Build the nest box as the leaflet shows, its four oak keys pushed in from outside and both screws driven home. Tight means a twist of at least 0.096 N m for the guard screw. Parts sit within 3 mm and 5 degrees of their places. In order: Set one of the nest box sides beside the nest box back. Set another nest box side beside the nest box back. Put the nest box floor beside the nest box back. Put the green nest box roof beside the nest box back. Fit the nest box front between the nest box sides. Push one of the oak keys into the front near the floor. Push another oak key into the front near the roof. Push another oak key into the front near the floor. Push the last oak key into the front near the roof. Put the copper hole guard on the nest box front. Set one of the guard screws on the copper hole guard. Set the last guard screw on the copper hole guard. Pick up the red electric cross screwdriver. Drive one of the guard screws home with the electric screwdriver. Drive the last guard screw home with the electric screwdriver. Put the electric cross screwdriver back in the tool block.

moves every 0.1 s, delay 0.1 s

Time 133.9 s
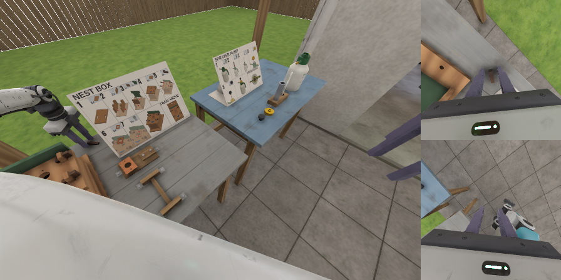C551 R584561285500600500504500400041e627505224 L349637354500600500491500600038e380540292 E517552

L500500500500500500462
hold
hold
hold
hold
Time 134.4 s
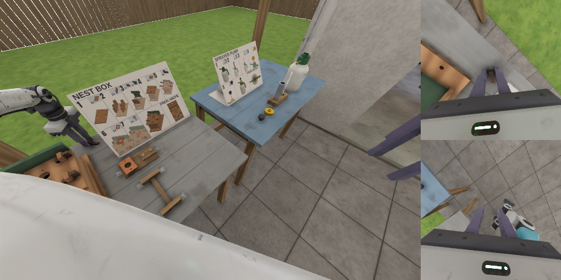C551 R584561285500600500504500400041e627505224 L349637354500600500491500600011e380540292 E517552

hold
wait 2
L500494500
L500486500
L500477500
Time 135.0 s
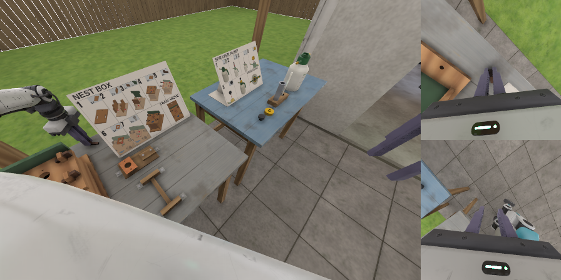C551 R584561285500600500504500400041e627505224 L349635354500600500491500600011e378538291 E517552

L500472500
L500475500
L500482500
L500491500
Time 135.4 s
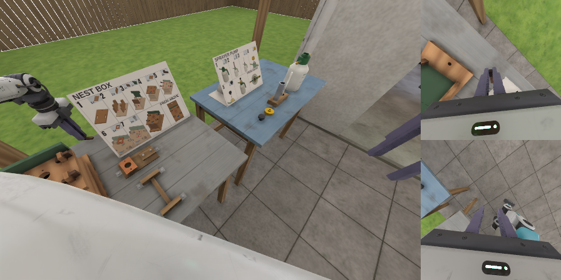C551 R584561285500600500504500400041e627506225 L349625354500600500491500600011e376535288 E517552

hold
hold
B500500501
L500500500 B500500506
B500500517
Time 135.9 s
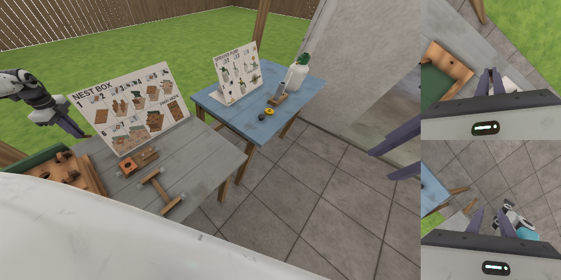C551 R584561285500600500504500400041e627505225 L349623354500600500491500600011e376534288 E517552

B500500529
R499500501 L499500499 B500500541
L499500499 B500500551
L499500499 B500500560
